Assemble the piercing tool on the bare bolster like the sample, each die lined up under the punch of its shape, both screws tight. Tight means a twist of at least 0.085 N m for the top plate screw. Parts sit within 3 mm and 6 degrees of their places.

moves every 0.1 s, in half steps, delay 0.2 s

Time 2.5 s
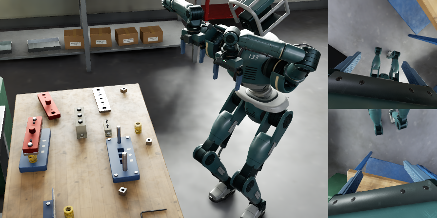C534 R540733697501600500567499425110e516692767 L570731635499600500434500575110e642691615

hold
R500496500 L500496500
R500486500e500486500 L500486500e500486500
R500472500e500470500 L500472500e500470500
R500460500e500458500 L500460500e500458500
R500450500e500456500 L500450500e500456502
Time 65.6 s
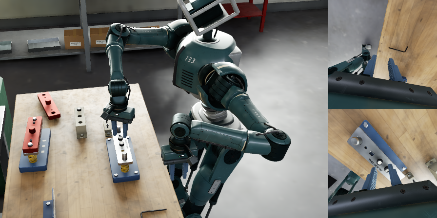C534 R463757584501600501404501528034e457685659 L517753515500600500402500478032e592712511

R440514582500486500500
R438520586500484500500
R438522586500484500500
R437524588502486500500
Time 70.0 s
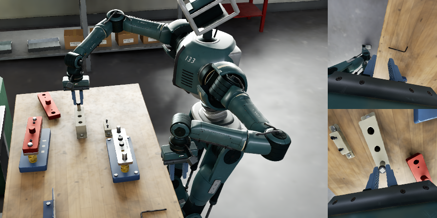C534 R411766651500600500401500487019e451693712 L517753515500600500402500478032e592712511

R529464456500508500500
R545476433500510500500
R558484416502512500500
R563490408500514500500
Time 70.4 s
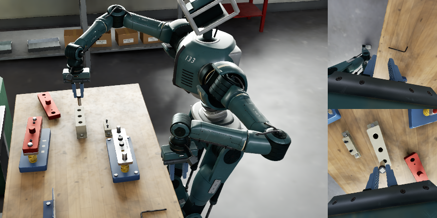C534 R415757644500600500400500491019e451689708 L517753515500600500402500478032e592712511

R565492405500514500500
R565492405498514500500e497482428
R565492405500514500500
R565492405500516500500
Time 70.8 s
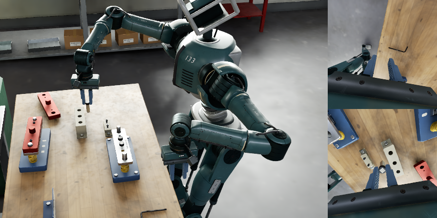C534 R429755625500600500400500501019e450686694 L517753515500600500402500478032e592712511

R565492405498516500500
R565492407498514502500
R565492407498514502500
R565492405500514500500
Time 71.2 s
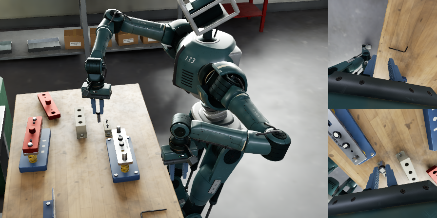C534 R443754606500600500401500512019e451684677 L517753515500600500402500478032e592712511

R565492405500514500500
R563494406500514500500
R559502414498514500500e540502415
R552512426498512500500
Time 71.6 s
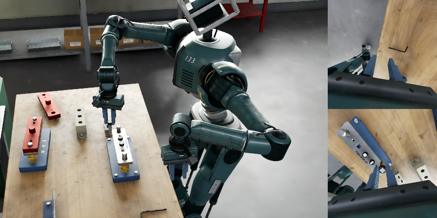C534 R457752586500600501403500522019e458684658 L517753515500600500402500478032e592712511

R536518447498508500500
R520522469500504500500
R507514488
hold
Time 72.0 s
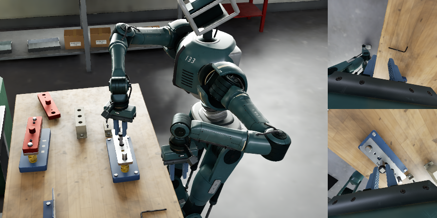C534 R467755572501600500404500530019e464687646 L517753515500600500402500478032e592712511

R500500500
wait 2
R500502500
R500506500500502500500
R500514500
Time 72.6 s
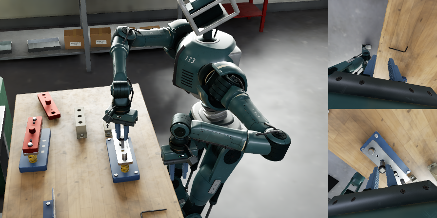C534 R468756571500600500405500530019e464687645 L517753515500600500402500478032e592713511

R500518500
R500522500
R500526500
R500534500
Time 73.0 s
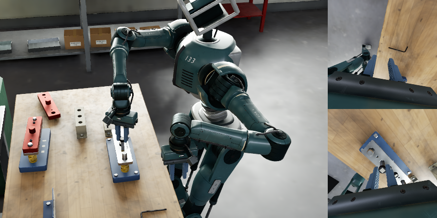C534 R467759571500600500405500531019e464689645 L517753515500600500402500478032e592713511

R500540500
R500540500
R500534500
R500522500
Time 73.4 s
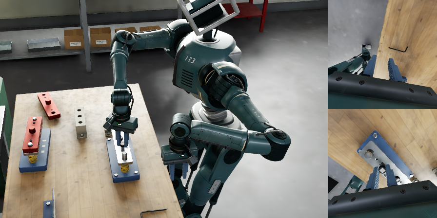C534 R468767571500600500405500531019e464693644 L517753515500600500402500478032e592713511

R500512500
hold
hold
R500504500500500500510
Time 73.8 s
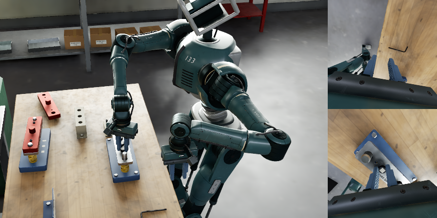C534 R467770571500600500405500531019e464695644 L517753515500600500402500478032e592712511

R500504500500500500507
hold
hold
hold
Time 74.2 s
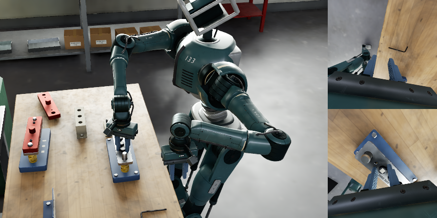C534 R467771571500600500405500531026e464695644 L517753515500600500402500478032e592713511

hold
R500490500
R500476502
R496456504
R489446511498502500516
R472456530498504500500
R454474551498504500500
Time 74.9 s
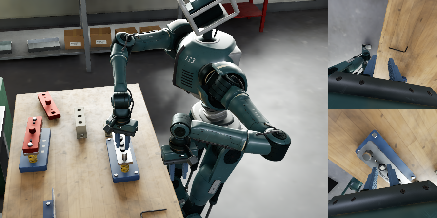C534 R467765572500600500405500531026e463691646 L517753515500600500402500478032e592712511

R439492570498504502500
R430506579496504502500
R426514583496506502500
R426514583496506502500
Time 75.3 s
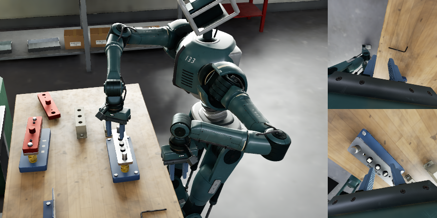C534 R457760583499600498406500534042e456687660 L517753515500600500402500478032e592713511

R426514583496506502500
R426512583496506502500
R426514583496506502500e486506575
R426514583498506502500e493502572
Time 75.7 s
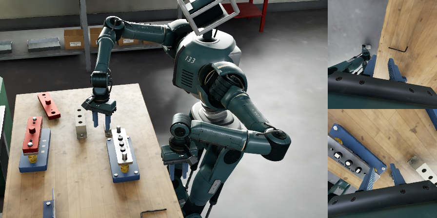C534 R440763600498600494407500538042e450688678 L517753515500600500402500478032e592713511

R426512581498504502500
R426512583496506502500
R426514583496506502500
R424512583496506502500
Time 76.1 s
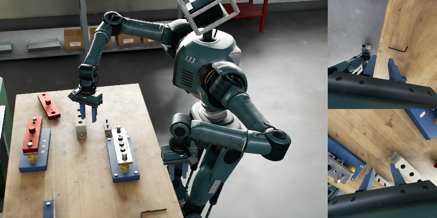C534 R424765617496600492409500541042e448690693 L517753515500600500402500478032e592712511

R424512581496506502500
R426512581496506502500
R426512583498506504500
R426512583498506504500
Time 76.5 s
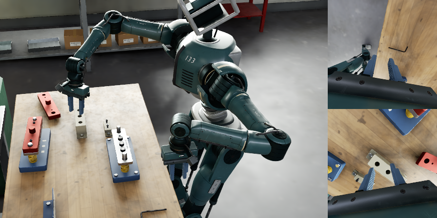C534 R408768634495599488411501545042e449694704 L517753515500600500402500478032e592712511

R426512583496506504500
R426512581496506502500
R424514583498506502500
R426514581498506504500
